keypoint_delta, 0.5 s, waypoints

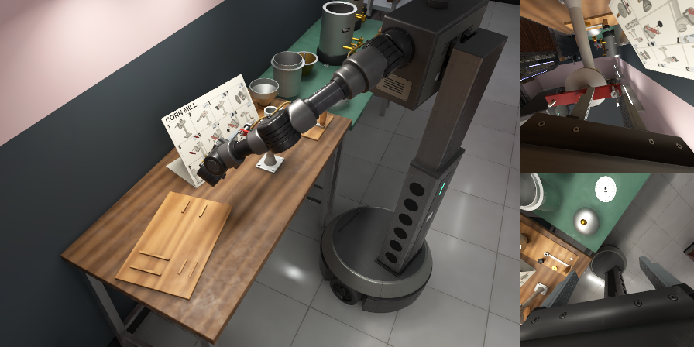R 514 713 1741, 0 100 0, 94 0 35, 110. L -68 936 1159, 47 0 88, -81 -39 44, 46. Base. Camera 1155, 0 69 72, 100 1 0

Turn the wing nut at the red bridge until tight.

R501500500500500500500500500 L524499488496516501505482496 B500500500
